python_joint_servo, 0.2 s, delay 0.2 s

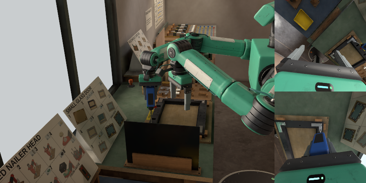R joints 100 -8 -95 56 -78 90 -39, 642 148 187, 1 0 -100, 98 21 1, 42. L joints 117 74 -91 111 -73 111 -106, 460 421 309, -1 0 -100, 56 -83 0, 110. Torso joints 572. Base. Camera 342 1461 821, 25 -88 -41, -97 -25 -6
right.servo_j([1.752, -0.136, -1.664, 0.980, -1.364, 1.567, -0.677])
right.gripper.move(0.042)
left.servo_j([2.051, 1.283, -1.586, 1.934, -1.267, 1.937, -1.845])
left.gripper.move(0.110)
torso.move(0.572)
base.move(0.000, 0.000, 0.000)

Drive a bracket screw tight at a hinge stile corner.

right.servo_j([1.719, -0.141, -1.677, 0.973, -1.384, 1.551, -0.840])
right.gripper.move(0.031)
left.servo_j([2.049, 1.279, -1.587, 1.925, -1.267, 1.938, -1.849])
torso.move(0.570)
